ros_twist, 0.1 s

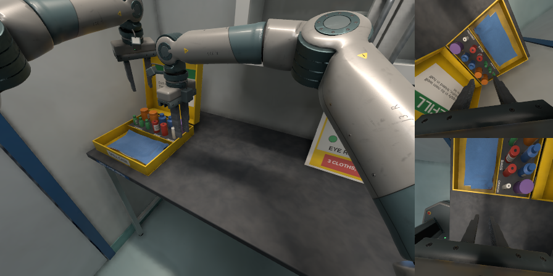R 635 69 150, 1 0 -100, 84 -55 1, 29. L 811 235 254, 26 13 -96, -52 85 -3, 54. Base. Head -2 36. Camera 144 -2 479, 81 -3 -59, -4 -100 0

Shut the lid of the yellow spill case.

right_twist: {linear: {x: -0.072, y: 0.007, z: 0.016}, angular: {x: -0.01, y: 0.03, z: -0.04}}
right_gripper: {position: 0.033}
left_twist: {linear: {x: 0.015, y: -0.009, z: 0.076}, angular: {x: 0.13, y: -0.22, z: -0.47}}
left_gripper: {position: 0.059}
cmd_vel: {linear: {x: 0.000, y: 0.000}, angular: {z: 0.00}}
head: {pan: 0.00, tilt: 0.00}
